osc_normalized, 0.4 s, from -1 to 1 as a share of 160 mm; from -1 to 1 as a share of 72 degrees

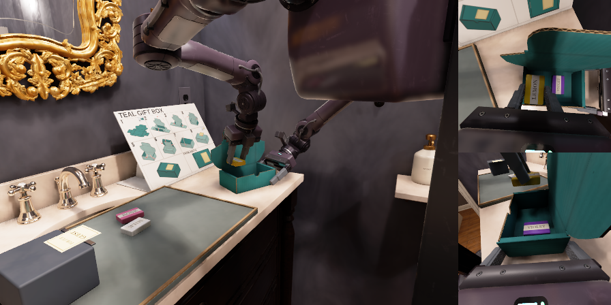R 560 -126 15, -7 87 -49, 100 8 0, 106. L 539 -7 107, 42 3 -91, 5 -100 0, 39. Base. Camera -221 409 344, 86 -44 -24, -46 -89 -3

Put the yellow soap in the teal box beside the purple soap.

[0.000, 0.000, 0.000, 0.000, 0.000, 0.000, -0.87, 0.076, -0.109, -0.447, 0.001, -0.002, 0.018, 0.34, 0.000, 0.000, 0.000]
